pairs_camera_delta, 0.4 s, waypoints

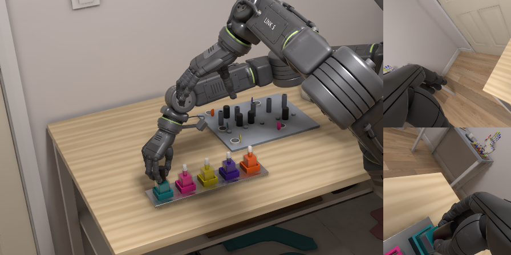R -76 122 1624, 4 86 50, -67 40 -63, 14, tips 13 25 104, 20 53 105, 5 51 105, -8 34 54, -18 33 49. L 31 -62 1252, 4 86 50, 100 -5 -1, 81, tips 13 10 103, 18 -89 104, 3 -90 105, -11 -90 102, -24 -88 86. Base. Camera 993, -4 -86 -51

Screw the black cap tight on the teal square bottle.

R: position x=+1 y=+0 z=+1 rotation rx=+1.0 ry=+20.3 rz=+11.8 grip=-14 thumb thumb_x=+1 thumb_y=+10 thumb_z=-3 index index_x=-1 index_y=-5 index_z=-2 middle middle_x=+0 middle_y=-5 middle_z=-2 ring ring_x=+0 ring_y=+0 ring_z=-3 little little_x=+1 little_y=+0 little_z=-3 | L: position x=+0 y=+0 z=+0 rotation rx=-0.1 ry=+0.0 rz=+0.0
